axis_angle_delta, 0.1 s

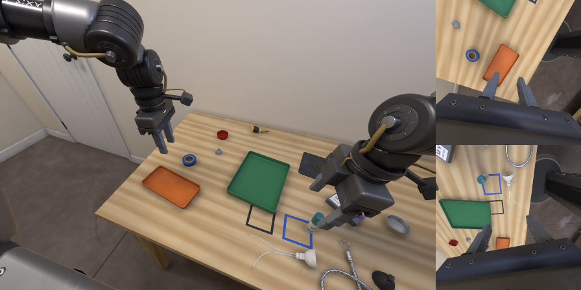R 376 -120 1046, 0 19 -98, -99 -10 -2, 74. L 452 278 1042, 0 -9 -100, -100 -10 1, 38. Base. Camera 130 25 1379, 71 22 -67, 30 -95 0

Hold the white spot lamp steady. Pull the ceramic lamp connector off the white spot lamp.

right position: -0.1 -1.6 -2.1; rotation: 0.13 0.22 -0.97 23.7
left position: -1.1 -5.0 -2.0; rotation: -0.08 -0.10 -0.99 23.5
base: 0.0 0.0 0.0
